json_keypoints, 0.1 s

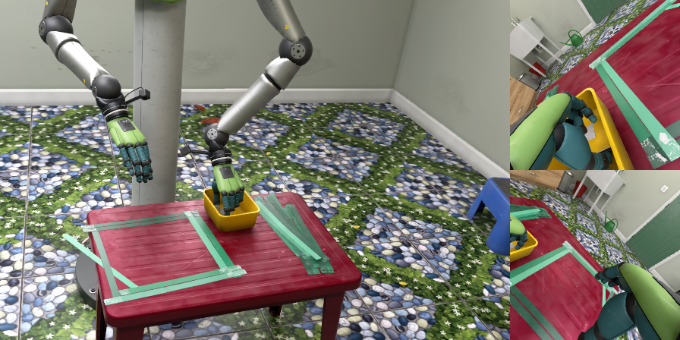R 380 111 660, 7 12 -99, 56 81 14, 96, tips 15 -13 123, 21 104 125, 4 106 125, -12 107 122, -28 103 103. L 251 317 506, 5 5 -100, -75 -65 -7, 33, tips 15 -12 124, 15 -78 125, 7 -43 74, -10 -40 66, -21 -39 59. Camera 1604 680 1397, -87 -18 -47, -26 96 11
{"right": {"points": [371.8, 96.7, 778.3, 347.8, 63.8, 651.4, 413.1, 158.3, 667.6], "thumb": [15.3, -12.5, 122.9], "index": [20.9, 104.0, 124.8], "middle": [4.0, 106.3, 125.5], "ring": [-12.4, 106.5, 121.8], "little": [-27.6, 102.7, 103.1]}, "left": {"points": [244.3, 311.6, 625.5, 230.4, 300.0, 503.9, 270.6, 334.9, 507.8], "thumb": [15.0, -12.0, 124.5], "index": [14.9, -77.5, 125.2], "middle": [6.5, -43.3, 74.4], "ring": [-10.0, -40.0, 65.7], "little": [-21.3, -39.2, 59.3]}}

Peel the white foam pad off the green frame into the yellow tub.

{"right": {"points": [371.7, 96.9, 778.1, 347.7, 63.9, 651.2, 413.0, 158.5, 667.4], "thumb": [15.3, -12.5, 122.6], "index": [21.0, 106.0, 124.6], "middle": [4.1, 106.8, 125.6], "ring": [-12.1, 107.3, 121.9], "little": [-28.0, 104.9, 101.7]}, "left": {"points": [244.0, 311.2, 624.5, 229.6, 299.2, 503.1, 269.8, 334.0, 506.5], "thumb": [14.9, -12.2, 124.5], "index": [15.0, -77.9, 125.4], "middle": [6.5, -43.2, 74.0], "ring": [-10.0, -40.0, 65.9], "little": [-21.2, -39.2, 59.4]}}
